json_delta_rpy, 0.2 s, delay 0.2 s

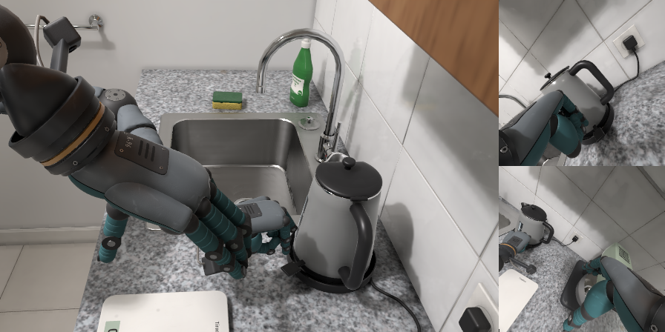R 461 -261 373, 0 0 -100, 100 0 0, 96, tips 15 -12 123, 21 106 124, 4 106 125, -13 107 122, -28 104 102. L 632 -18 104, 47 13 -88, -85 -22 -48, 0, tips 21 -44 80, 18 -47 124, 6 -44 74, -10 -40 66, -22 -39 60. Camera 493 -542 674, 10 80 -59, 99 -9 5

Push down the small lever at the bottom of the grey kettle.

{"left": {"position": {"x": 0.9, "y": 0.5, "z": -1.0}, "rotation": {"roll": 0.2, "pitch": -0.5, "yaw": 0.5}}}
